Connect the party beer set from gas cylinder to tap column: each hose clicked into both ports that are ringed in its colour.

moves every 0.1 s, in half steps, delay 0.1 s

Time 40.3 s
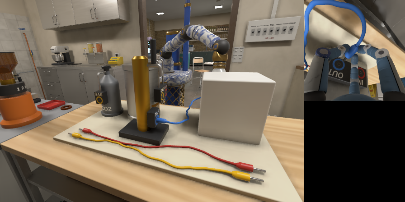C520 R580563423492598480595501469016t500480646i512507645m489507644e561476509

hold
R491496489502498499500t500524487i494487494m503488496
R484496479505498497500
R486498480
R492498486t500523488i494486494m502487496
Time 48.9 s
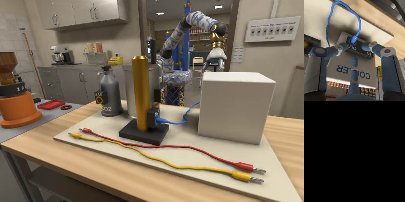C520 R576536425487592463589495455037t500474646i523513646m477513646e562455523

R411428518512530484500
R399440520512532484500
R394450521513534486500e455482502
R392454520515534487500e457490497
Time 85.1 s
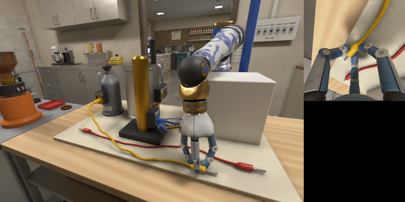C520 R528575327506598481539515591021t500481648i516509648m485510648e576493398

Rt500514494i488493493m512491492
Rt500514494i488492493m512490493
R503504501t500513494m509490494
R503504501i490490494m506490496
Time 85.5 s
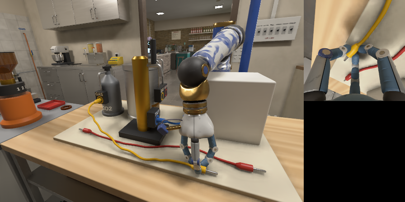C520 R528576326506598480539516591016t500483647i513510645m490510645e576493398

R502506499i491490494m505490496
hold
Rm504489496
hold
Ri492489494m503489496
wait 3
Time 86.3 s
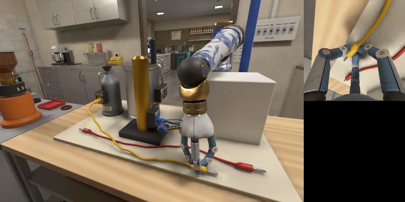C520 R528576326506598480539516591015t500483647i513509645m490509645e576493398

R502500499i493489495m502488497
R503494501
R503488501
R500482500
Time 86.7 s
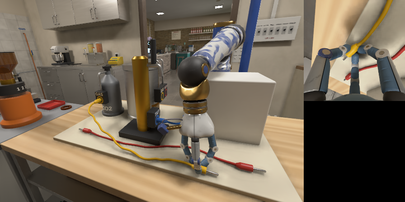C520 R529575327507598481539515591015t500482647i512509645m489508645e576493398

R500486500i495489495m502489496
R500494500
hold
hold
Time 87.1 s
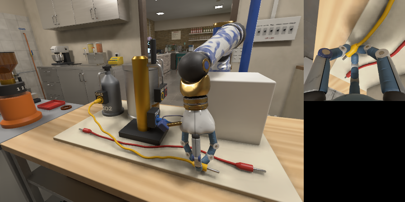C520 R529573326507598480539516591015t500482647i512509645m489508645e576491398

R500496500t500520489i493487494m504488495
R500494500t500527485i485482488m513483489
R500488500t500528484i484481487m514482488
R500482500t500525486
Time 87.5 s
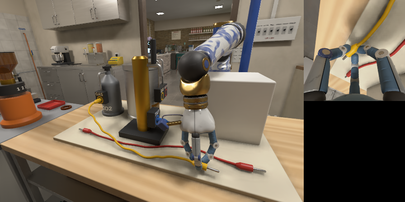C520 R529573326507598480539515591015t500482647i512509645m489508645e576491398

R500472500i486481487m512482488
R496458500498498501500m509482490
R487436498495494507500
R479422496492488514500i487481488m506482491
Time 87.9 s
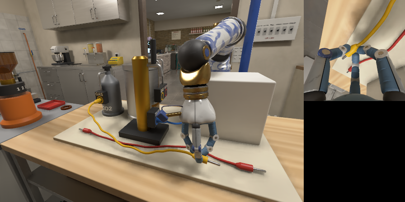C520 R528565326506598479538517591012t500482647i511508645m493508644e576488399

R469416490489480522500
R461420488488476527500
R464428486490478526500t501526485i488481488m505481491
R470436487491482521500
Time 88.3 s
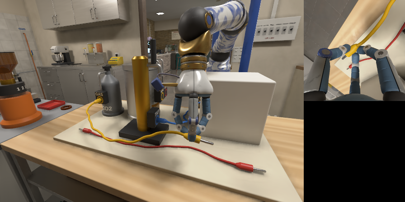C520 R521547324493596471520529594012t500482647i511508645m493508644e578478402

R476448490496490514500t501526485i489480488m504481492
R483460494498496505500
R491480496499498503500
hold
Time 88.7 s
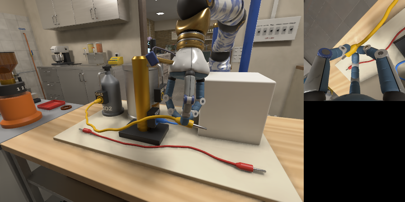C520 R516537322488594468510533594012t500482647i511508645m492507644e576476403

hold
R500500500
hold
Rt501527485m503481493 B500498500
B500490500
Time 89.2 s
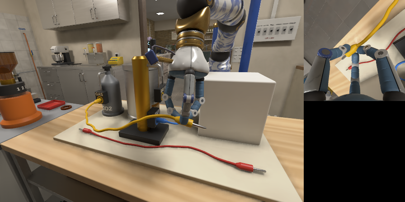C520 R516536322487594468510533594012t500482647i511508645m492507644e576476403

B500480500
B501470500
B501461500
B501453500
